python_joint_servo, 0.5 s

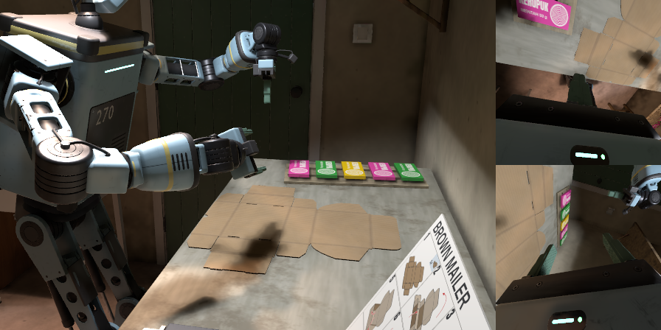R joints 76 49 -75 101 -37 29 -13, 506 -69 219, 20 96 -20, -41 27 87, 88. L joints 80 56 -41 100 90 -109 45, 468 336 279, 6 -23 -97, 9 -97 24, 0. Torso joints 490. Base. Camera 740 -1236 556, -20 93 -30, 98 21 0
right.servo_j([1.327, 0.853, -1.301, 1.756, -0.652, 0.511, -0.220])
right.gripper.move(0.088)
left.servo_j([1.402, 0.979, -0.715, 1.744, 1.575, -1.908, 0.787])
left.gripper.move(0.000)
torso.move(0.490)
base.move(0.000, 0.000, 0.000)

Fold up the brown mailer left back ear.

right.servo_j([1.647, 0.880, -1.825, 2.025, -0.303, -0.270, 0.240])
left.servo_j([1.701, 0.703, -1.246, 1.356, 1.560, -2.018, 0.679])
